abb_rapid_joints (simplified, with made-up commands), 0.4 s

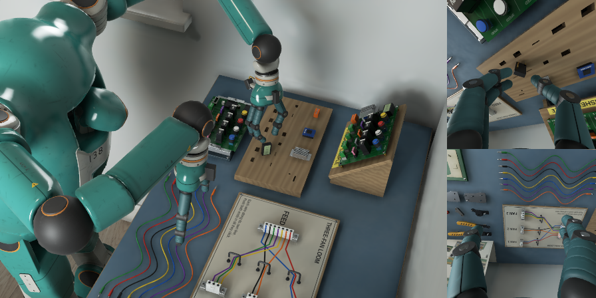R joints 93 66 -66 113 103 -95 -22, 401 -179 262, 0 0 -100, 0 100 0, 126, tips 0 -75 146, 12 74 147, -12 74 147. L joints 85 76 -96 100 99 -52 -94, 478 297 83, 13 -19 -97, 67 74 -5, 30, tips 0 24 146, 12 -23 147, -12 -23 147. Torso joints 487. Base. Camera 654 -1151 1357, -14 72 -68, 97 24 5
T_ROB_R: MoveAbsJ [93.1,65.9,-65.6,112.7,103.4,-95.2,-21.8], v10, fine, tool0;
T_ROB_R: g_MoveTo 126.1;
T_ROB_R: Set_thumb [0.0,-74.9,145.6];
T_ROB_R: Set_index [11.5,73.6,146.7];
T_ROB_R: Set_middle [-11.5,73.6,146.7];
T_ROB_L: MoveAbsJ [85.5,76.2,-95.5,100.1,99.5,-51.9,-94.2], v10, fine, tool0;
T_ROB_L: g_MoveTo 30.2;
T_ROB_L: Set_thumb [0.0,24.4,145.6];
T_ROB_L: Set_index [11.5,-23.1,146.9];
T_ROB_L: Set_middle [-11.5,-22.8,147.1];
Set_torso [487.3];
Set_base [0.0,0.0,0.0];

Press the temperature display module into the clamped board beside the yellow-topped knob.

T_ROB_R: MoveAbsJ [93.2,65.9,-65.6,112.7,103.4,-95.2,-21.8], v10, fine, tool0;
T_ROB_L: MoveAbsJ [94.0,65.2,-102.4,93.5,98.5,-66.1,-50.0], v150, fine, tool0;
T_ROB_L: g_MoveTo 30.3;
T_ROB_L: Set_thumb [0.0,24.0,145.6];
T_ROB_L: Set_index [11.5,-22.7,147.0];
T_ROB_L: Set_middle [-11.5,-22.9,147.1];
Set_base [-0.1,0.0,0.0];
